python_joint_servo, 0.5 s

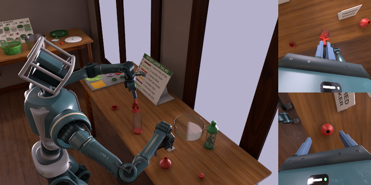R joints 41 55 -34 93 -110 93 -61, 491 -348 933, 12 15 -98, 99 -12 11, 92. L joints 88 11 -70 78 -102 100 34, 526 -1 1098, 16 -9 -98, -50 -87 0, 10. Torso joints 437. Base. Camera -122 -1078 1961, 44 70 -55, 84 -54 -2
right.servo_j([0.716, 0.955, -0.601, 1.628, -1.924, 1.617, -1.059])
right.gripper.move(0.092)
left.servo_j([1.542, 0.191, -1.229, 1.359, -1.784, 1.747, 0.595])
left.gripper.move(0.010)
torso.move(0.437)
base.move(0.000, 0.000, 0.000)

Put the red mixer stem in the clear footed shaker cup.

right.servo_j([0.843, 0.808, -0.790, 1.415, -2.070, 1.671, -1.371])
left.servo_j([1.530, 0.181, -1.233, 1.370, -1.790, 1.735, 0.614])
left.gripper.move(0.000)
